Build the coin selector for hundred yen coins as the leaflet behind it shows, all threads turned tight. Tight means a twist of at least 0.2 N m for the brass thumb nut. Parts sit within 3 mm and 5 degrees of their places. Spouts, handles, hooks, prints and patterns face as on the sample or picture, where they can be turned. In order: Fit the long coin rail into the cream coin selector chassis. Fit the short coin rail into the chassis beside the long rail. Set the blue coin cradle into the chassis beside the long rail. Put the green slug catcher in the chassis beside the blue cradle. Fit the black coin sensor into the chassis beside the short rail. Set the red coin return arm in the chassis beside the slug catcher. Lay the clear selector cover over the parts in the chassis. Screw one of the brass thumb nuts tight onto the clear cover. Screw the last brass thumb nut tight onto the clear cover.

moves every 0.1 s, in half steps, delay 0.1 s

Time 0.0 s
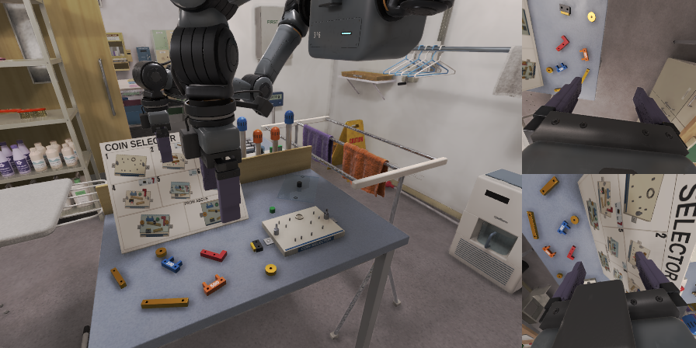C526 R428573433500600500459500591094e494537492 L481558344500600500541500409094e550463341

hold
R500492500499500503500 L505500497500504500500
R497482499497500508500 L516502492500510500500
R495464498493500514500 L535506484500520500500
R495442498489500523500 L555510477500532500500
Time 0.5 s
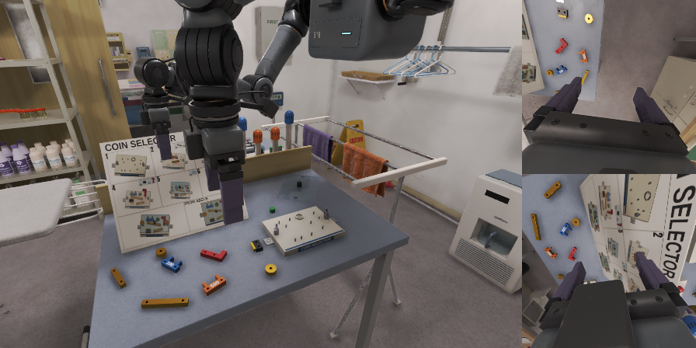C526 R427570433496600498459500591094e494538492 L483558343500600500536500407094e551463341

R492426497487500530500 L575514468500542500500
R492418497486500533500 L590516461500552500500
R491414495485500533500 L597516458500556500500
R493414494485500533500 L598518459500558500500e591504482
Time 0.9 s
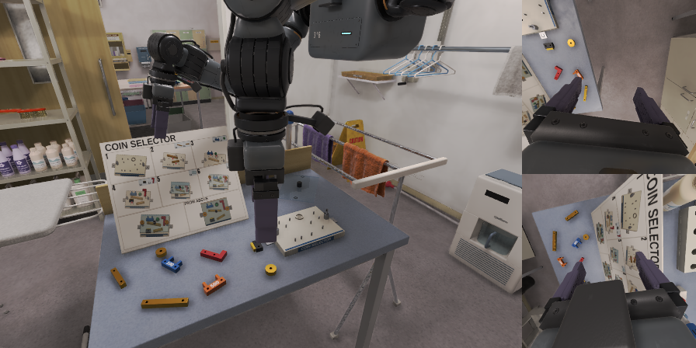C526 R425551432470595486459500591094e495541499 L503562335500600500496500400094e571464334

R492412497487500534500 L597518458500558500500
R490410498485500535500 L595518458500558500500
R492414497485500533500 L597518458499558498500e593530497
R494420496487500530500 L600518459499558498500e592536504
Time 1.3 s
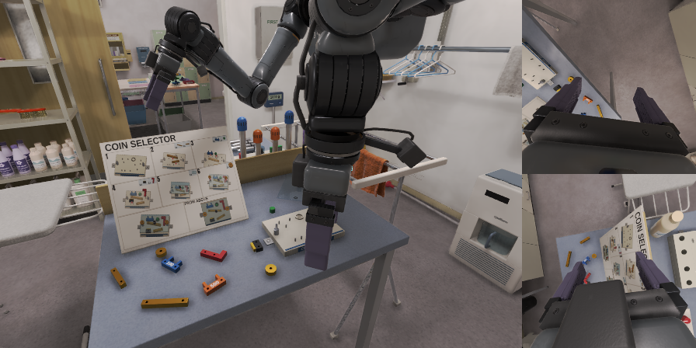C526 R424531431447581476459500591094e490541507 L525566326500600500454500411094e592468332

R494434496489500525500 L597518458500558500500e595534509
R497456497492500517500 L597516458500558500500
R500478500495500509500 L599516457500558500500
R498492501 L597516458500558500500
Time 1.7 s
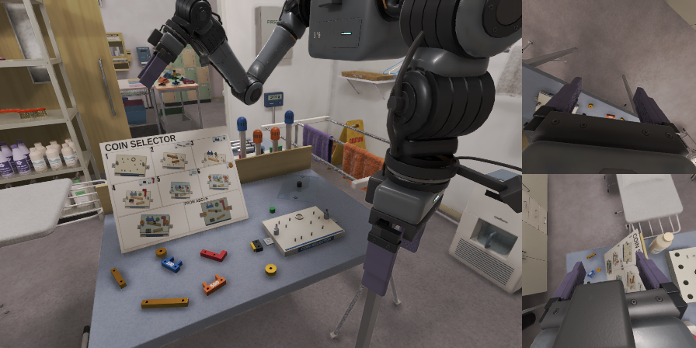C526 R423521431437572472459500591094e486539510 L544569318500600500424500435094e608474335

L590516461499554498500
L579514466499548498500
L558510473500536500500
L536506483498522501500
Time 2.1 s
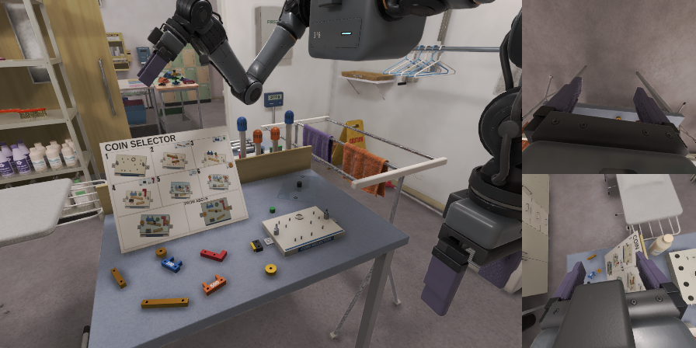C526 R423521431436572472459500591094e485539511 L564573309500600501404500471094e624479341

L518504492498512501500
hold
hold
hold
hold
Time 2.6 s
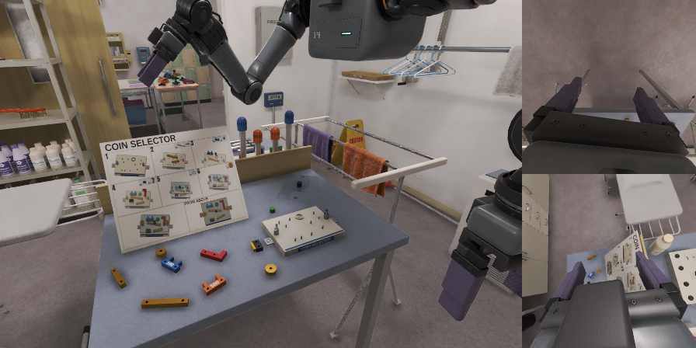C526 R423521431436572472459500591094e485539511 L566573308500600500403500476094e626480342

hold
B499501496
B497503490
B495505483
R502500499 B493508476
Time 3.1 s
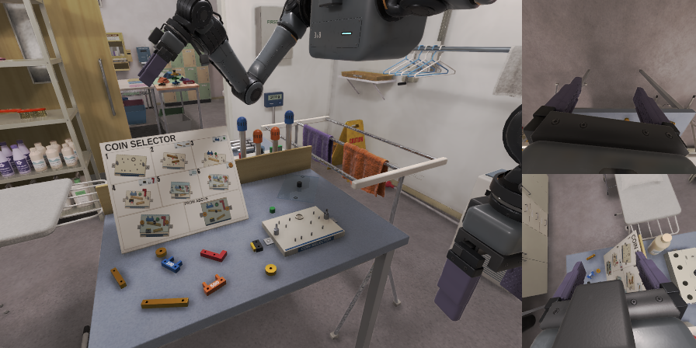C526 R423521433436572473461500592094e488539513 L564573308500600500403500478094e624480340

B490510470
B488512464
B487513458
B486515452
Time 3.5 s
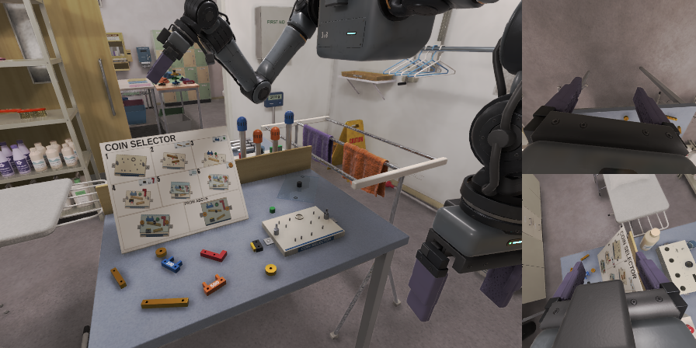C526 R426521446434572479470500596094e499539519 L553573307500600500401500487094e615480332

B485517447
B483519442
B481520437
R500500500 B480522433
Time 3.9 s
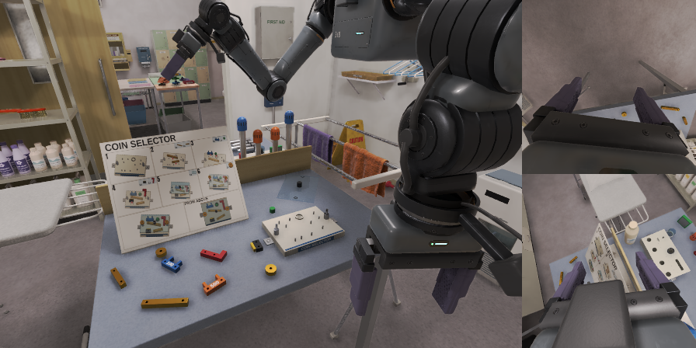C526 R431521463431572489484500599094e512539524 L537573307500600500400500502094e604480324

B479523429
B479524426
B478525423
B477526420
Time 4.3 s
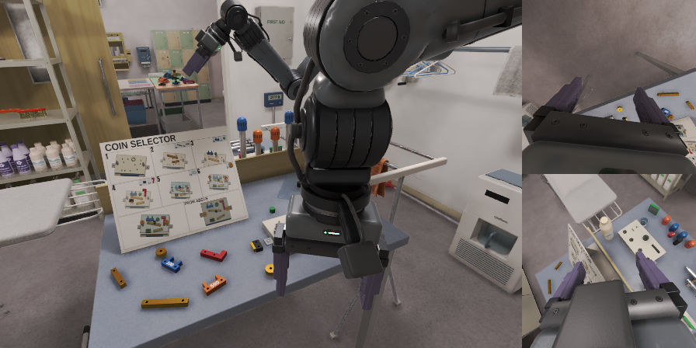C526 R445521491431572506509500600094e542539530 L510573314500600500404500526094e576480313

B476527419
B476527418
B476528417
B476528416
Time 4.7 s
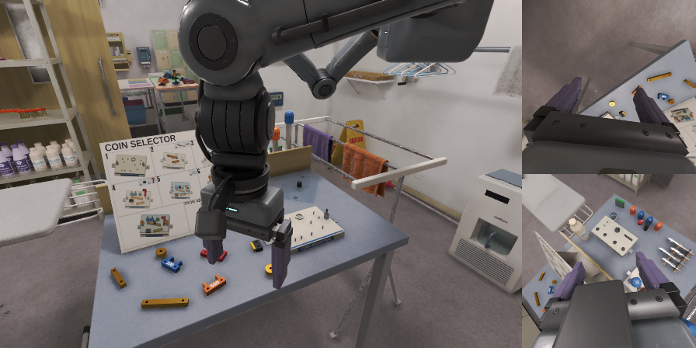C526 R463521512434572521530500595094e563539530 L489573325500600500412500547094e556480310

L499498498 B476527417
B477527418
B477526419
B477526421
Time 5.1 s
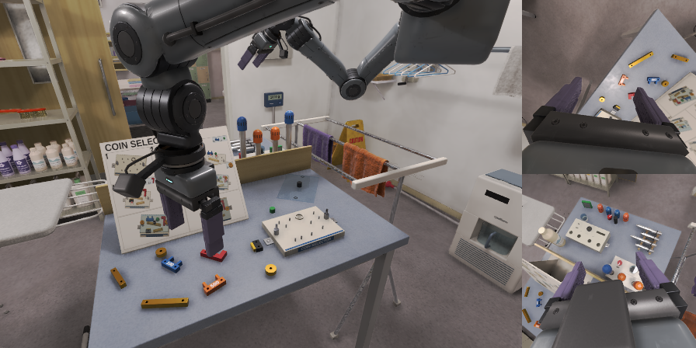C526 R490521530441572537554500584094e591539522 L467573343500600500426500568094e528480312

B478525424
B479524427
B480523431
B481521434
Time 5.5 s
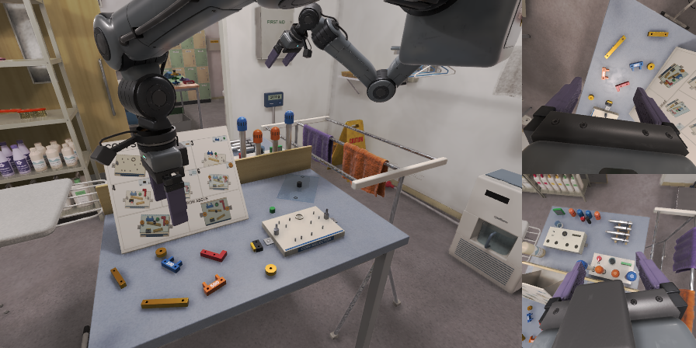C526 R518521541451572550572500569094e614539510 L451573365500600500444500583094e503480320

B482520438
B483518443
B485516449
B486514454
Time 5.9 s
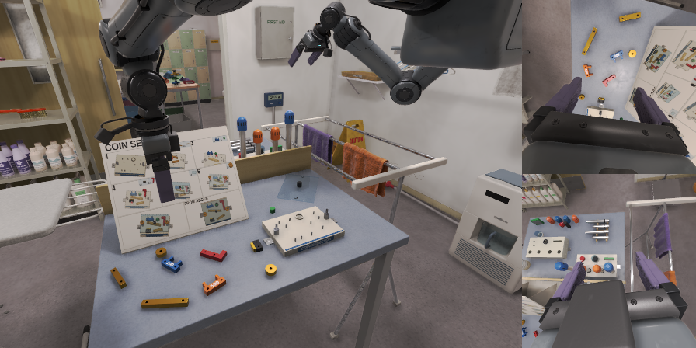C526 R544521545463572559585500553094e633539493 L442573386500600500463500593094e482480333

B488513460
B490511466
B492509473
B493507479
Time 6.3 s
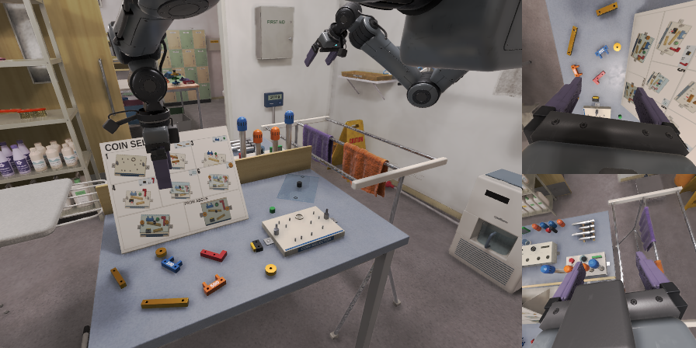C526 R558521545470572563590500543094e639539485 L439573398500600500473500596094e475480339

B495504485
B498502492
hold
hold
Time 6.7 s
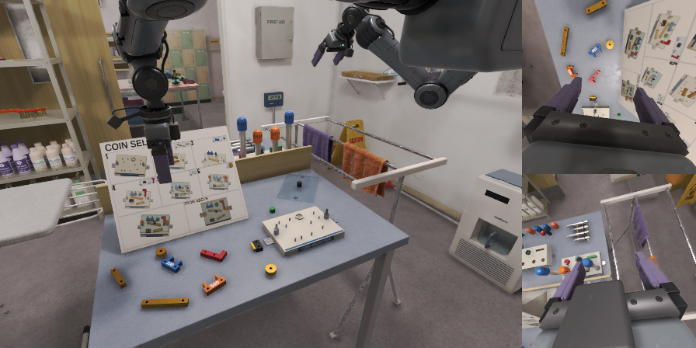C526 R564521544473572564592500539094e643539480 L438573404500600500478500597094e471480343

hold
hold
hold
L500508491500502500497
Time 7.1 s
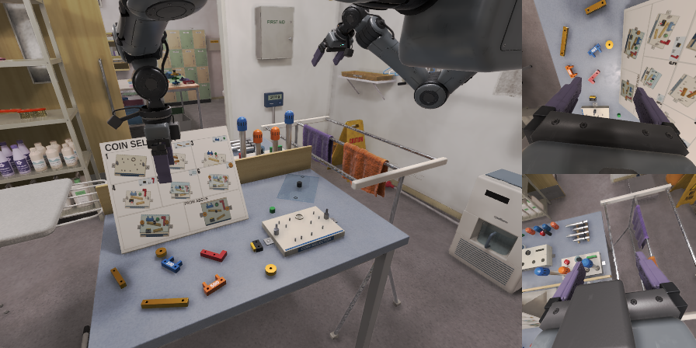C526 R564521544473572564592500539094e642539481 L438573404500600500478500597094e471480343

L502518479500504500489
L501532460500508500500e509498481
L503546444500510500478e512494474
L502560428500512500500e518498467
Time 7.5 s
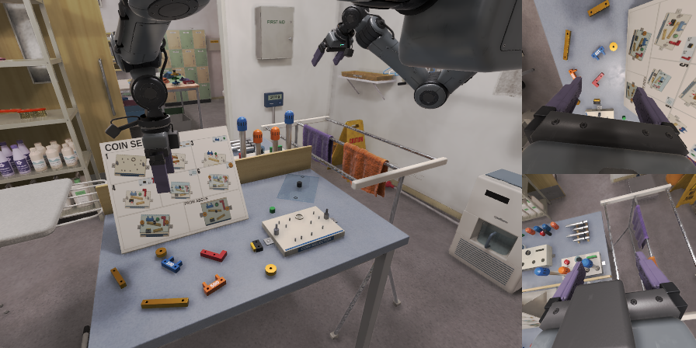C526 R564521544473572564592500539094e642539481 L439580395500600500483500599078e473480339

L503568420500514500482e520504467
L503570415500512500500
L503570415501510502489
L503570415501510502500e505488491
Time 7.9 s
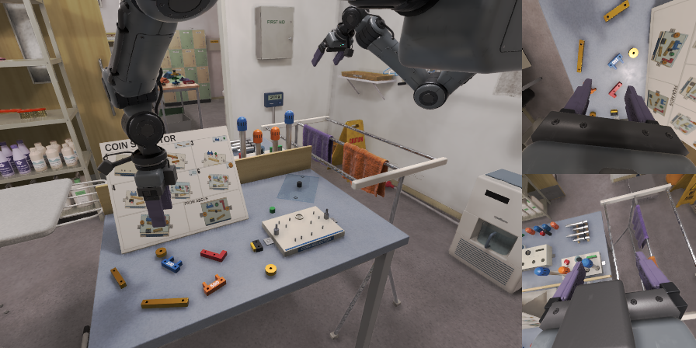C526 R564521544473572564592500539094e642539481 L439593380500600500491500600053e476480334

L504570417500508500491e492482510
L503562426e487484519
L502552437500502500500e488492521
L501536455501502502500e487494519
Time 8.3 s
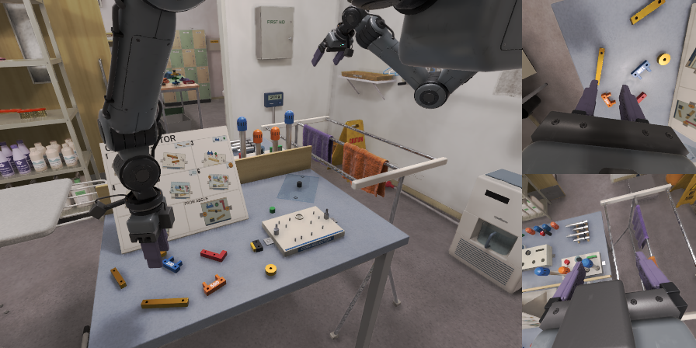C526 R564521544473572564592500539094e643539481 L440608362500600500496500600040e475477335

L499520474e491494515
L501508488e496498506
L501502497500500500497e498502501
hold
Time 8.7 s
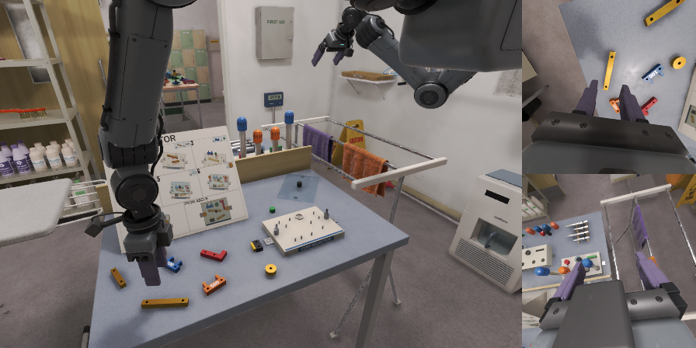C526 R564521544473572564592500539094e642539481 L440612357500600500497500600040e473476339

L500500500
hold
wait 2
R500504500 L500504500
R500518500e500518500 L500518500e500518500
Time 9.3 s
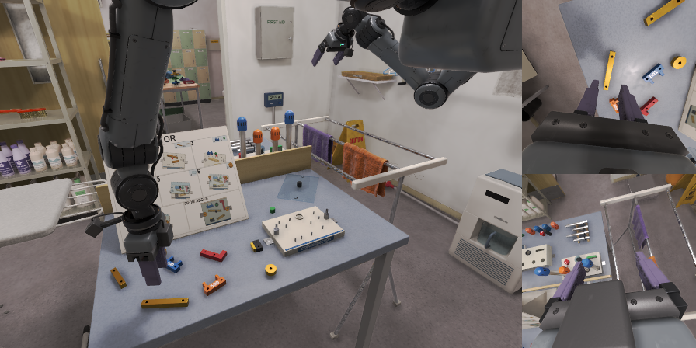C526 R564521544473572564592500539094e643539481 L440612357500600500497500600037e473477339

R500536500e500536500 L500534500e501536497
R502546499e500544500 L500546500e500546500
R500544500e502542499 L500546500e497544503
R500540500e500540500 L500540500e500540500
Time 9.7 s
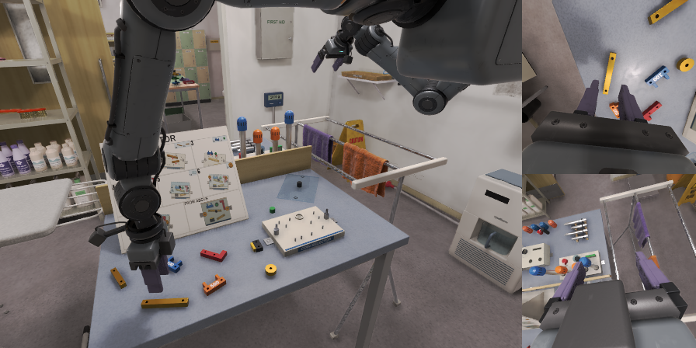C526 R564529544473572564592500539094e643548480 L440620357500600500497500600037e473486339

R500528500e496532502 L500526500e504532494
L500510500
hold
hold
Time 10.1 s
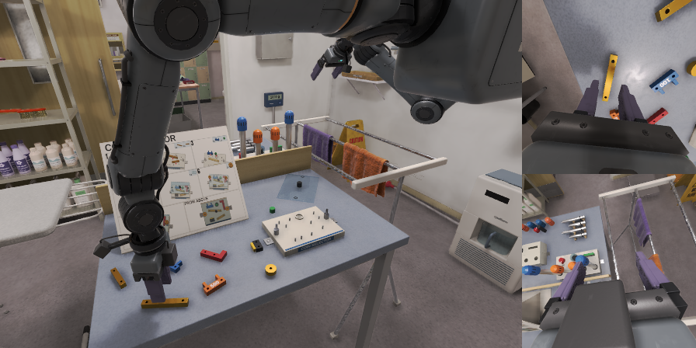C526 R564534544473572564592500539094e642552481 L440625357500600500497500600037e473490338

hold
hold
L496510500
L489520501
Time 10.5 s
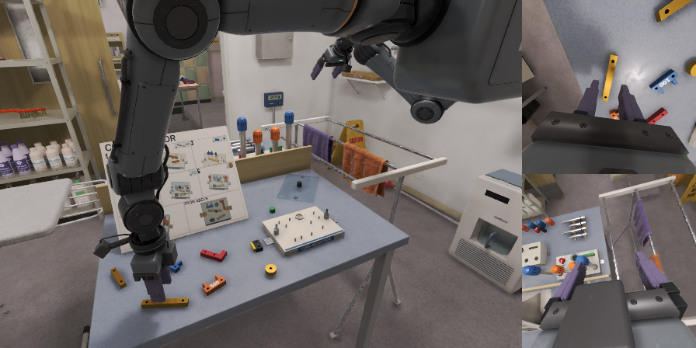C526 R564534544473572564592500539094e642552481 L440625357500600500497500600037e472490339

L485534500
L487544500500500500484
L491538500
L497526499
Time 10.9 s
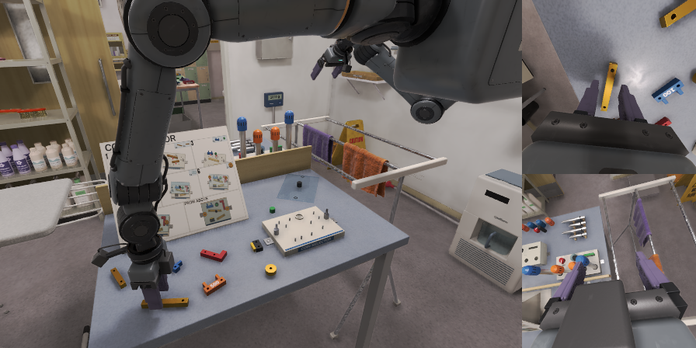C526 R564534544473572564592500539094e643552481 L437633357500600500497500600037e468494350

L501514497
hold
hold
L499500503500500500479
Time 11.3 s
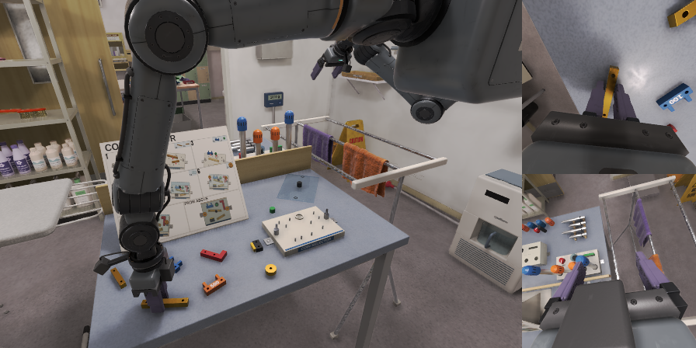C526 R564534544473572564592500539094e642552481 L437636357500600500497500600021e467495352

hold
L500500500
hold
L500498500
L500490500
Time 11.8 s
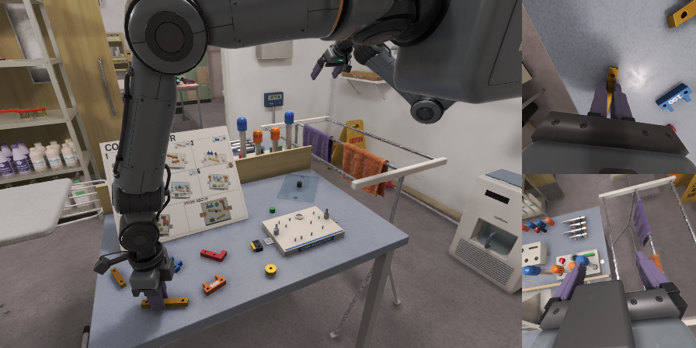C526 R564534544473572564592500539094e642552481 L437635357500600500497500600013e467495352

L500478500
Re500500500 L505456502e515470456
L510436507e521454444
L525424517500498500500e528448441
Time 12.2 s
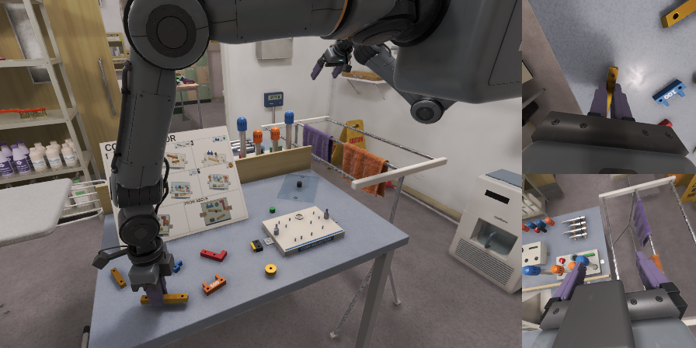C526 R564534544473572564592500539094e642552481 L438631358500600501497499600013e469492347

L546430538
L568456552500496500500
L580480560499494498500
L584492563
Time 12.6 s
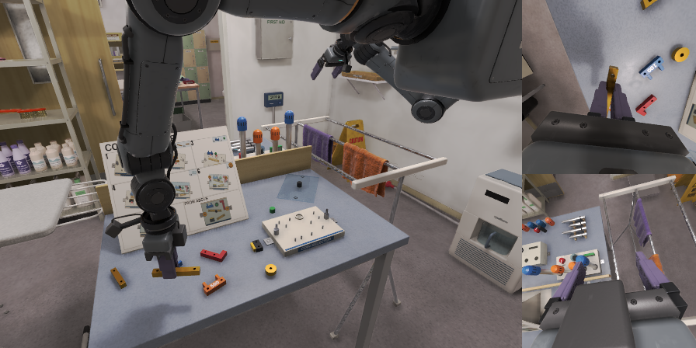C526 R564534544473572564592500539094e643551480 L450616366499600500494500600013e475482335

L584498563500496500500
L584500563500494500500
L584500563501494497500e489518518
L584500563501496497500e486524526
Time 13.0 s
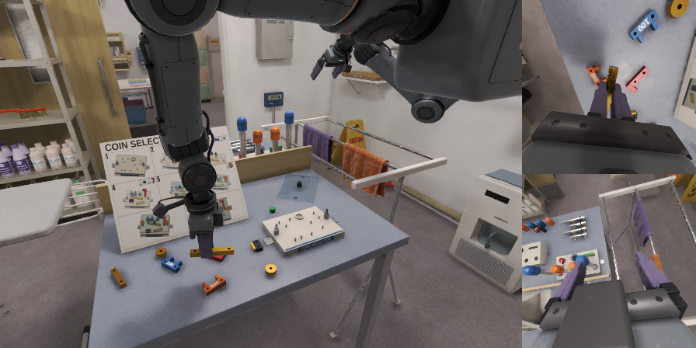C526 R564534544473572564592500539094e643552480 L468615380499600500491500600013e473485339

L584500563500496500500
L586500562500494500500
L584500563
L584500563500496500500
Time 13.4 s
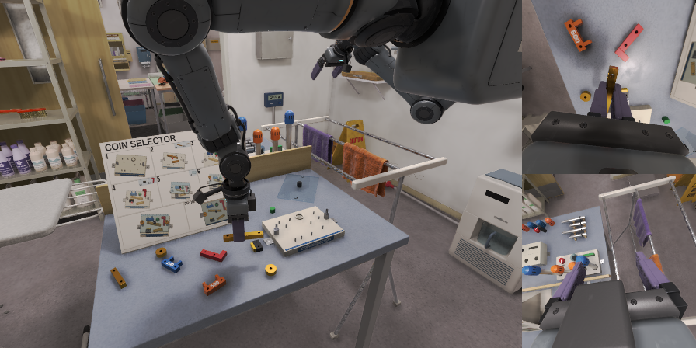C526 R564534544473572564592500539094e642552481 L484616393500600500487500599013e470489345

L584500563500494500500
L586500562499494498500e482546590
L584500563499496498500e487548601
L582504564500496500500e494550611
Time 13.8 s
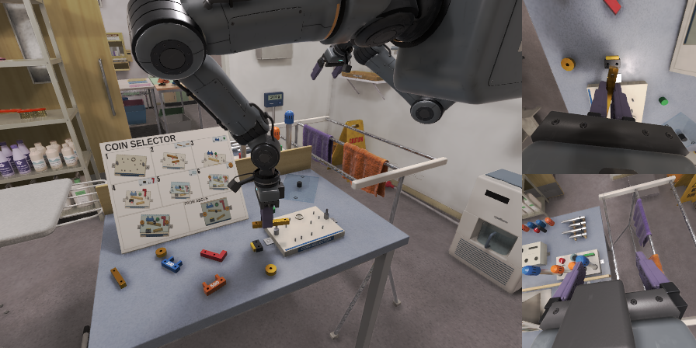C526 R564534544473572564592500539094e642552481 L503616406500600500483500599013e465498362

L582512559500494500500e502552614
L566526549e512550598
L548536537e516544574
L526534519500498500500e513530542
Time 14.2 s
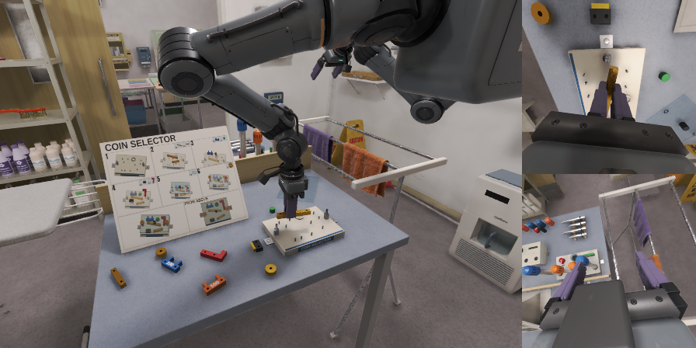C526 R564534544473572564592500539094e643552481 L521620420500600500480500598013e466512389

L510524507
L500512500
hold
hold
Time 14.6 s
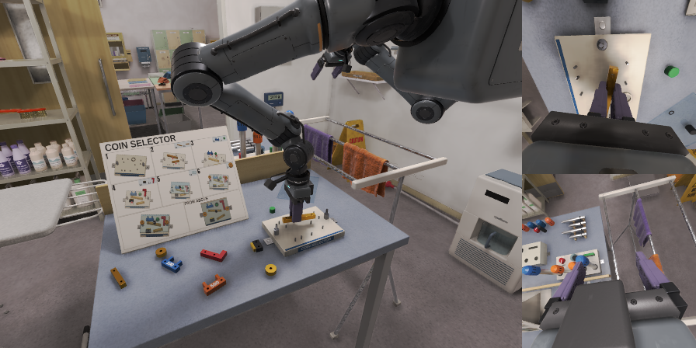C526 R564534544473572564592500539094e643552481 L523624422500600500480500598013e467514391

hold
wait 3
L501508502
L501518502
L501522502
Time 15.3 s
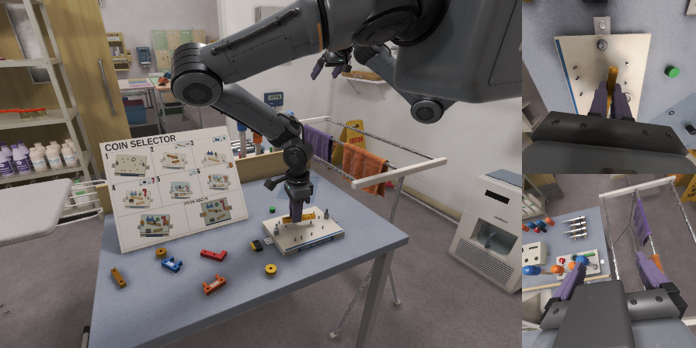C526 R564534544473572564592500539094e643552481 L523626422500600500480500598013e467515392

L500520500
L500516500
L500514500
hold
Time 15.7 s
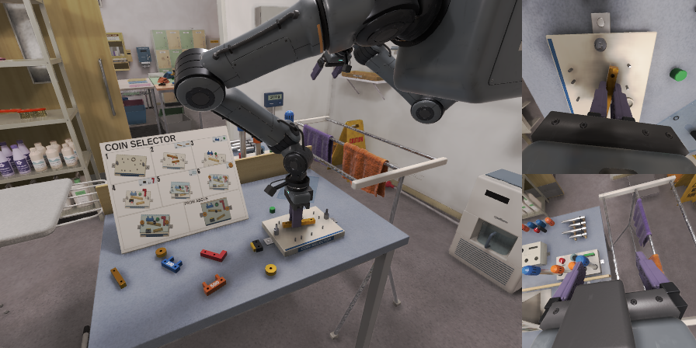C526 R564534544473572564592500539094e643552481 L523630422500600500480500598013e468517392

hold
L500504500500500500511
hold
hold
hold
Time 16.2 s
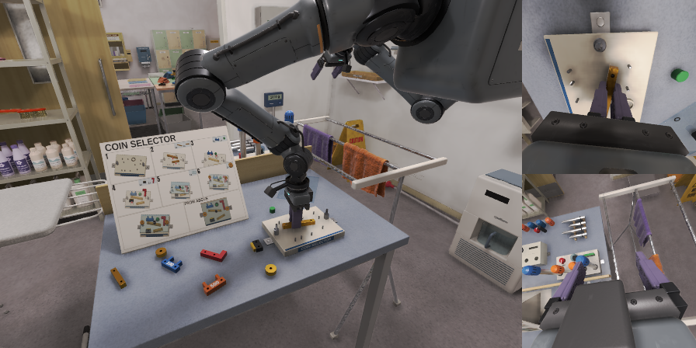C526 R564534544473572564592500539094e643552481 L523630422499600500480500598018e468517392

L500498500
L500488500
L498474501
L493450499
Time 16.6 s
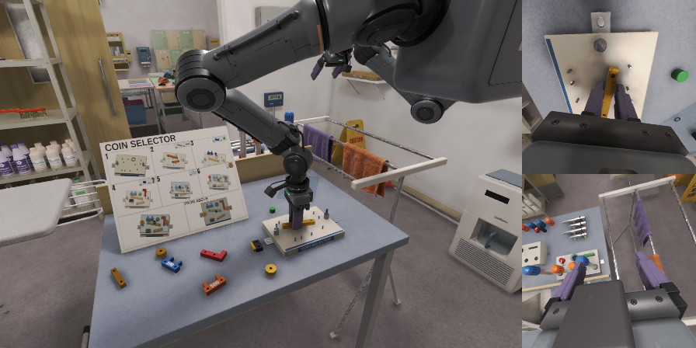C526 R564534544473572564592500539094e643552481 L523629422500600500480500598024e468516392

L481434493500504500500
L454438481500512500500
L425452471500518500503
L405474465500522500500
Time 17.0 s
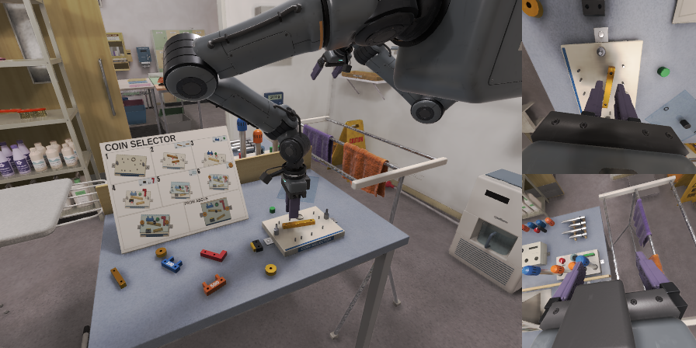C526 R564534544473572564592500539094e643552480 L516616420500600500486500599024e464505379

L399492463500524500504
L397500462500524500500
L396500460500526500505
L396500460500526500500
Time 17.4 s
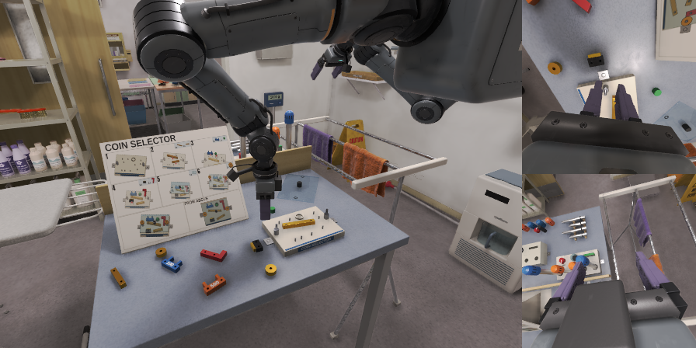C526 R564534544473572564592500539094e643552480 L497614412500600500501500600028e464498363

L397500462500526500500
L397500462500526500500
L397500462500524500503
L397500462500524500500
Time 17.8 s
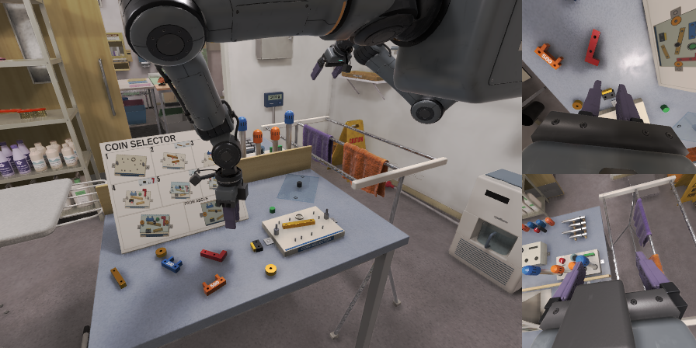C526 R564534544473572564592500539094e643552480 L471614402500600500523500597032e468490349

L397500463501526502500
L397500463501526502500
L397500462498524501500
L397500462498524501500
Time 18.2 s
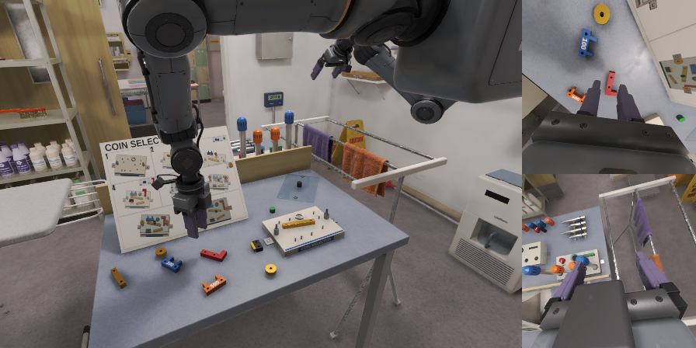C526 R564534544473572564592500539094e643552481 L448614394500600501541499591032e468489348

L397500462500526500504
L397500462500526500500
L397500462501524502505
L399506463501524502500
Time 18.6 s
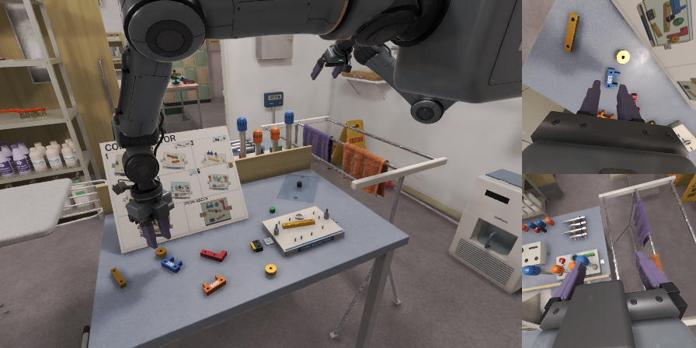C526 R564534544473572564592500539094e643552481 L425614385501600500557500582037e467492353

L402516464499524503500
L419534471498520501500e490546573
L442546478500514500500
L465540492501508502500
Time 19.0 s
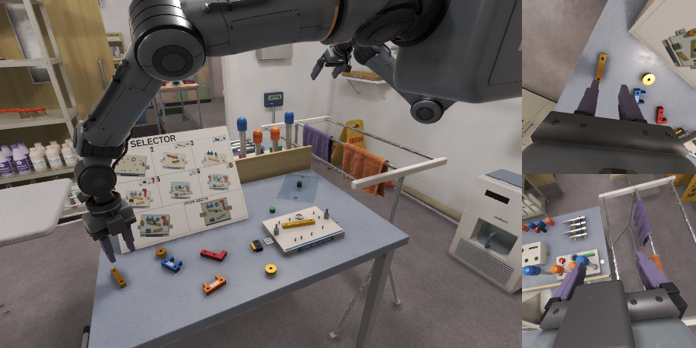C526 R564534544473572564592500539094e642552481 L406619378501600500570499571037e464502367

L490532492
L499518498
hold
hold
